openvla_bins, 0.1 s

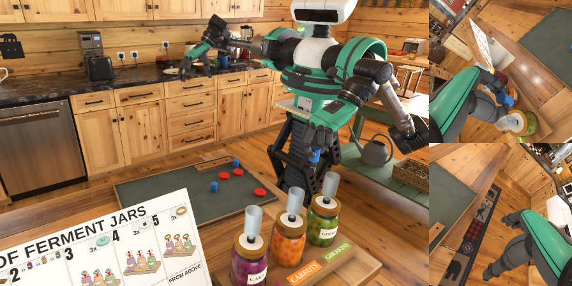R -72 -270 1128, -1 89 46, -89 21 -41, 96, tips 15 -12 123, 21 106 124, 4 106 125, -13 107 122, -28 104 102. L 255 19 697, -1 89 46, 92 -16 34, 17, tips 16 -30 124, 24 -62 126, 7 -61 125, -10 -42 56, -22 -41 51. Base. Camera 1547, 1 -89 -46

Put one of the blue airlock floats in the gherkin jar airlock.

128 128 128 128 128 128 255 128 128 128 128 128 128 128 128 128 128 128 128 128 128 128 137 132 121 128 130 130 5 128 128 128 128 128 128 128 128 128 128 128 128 128 128 128 128 128 128
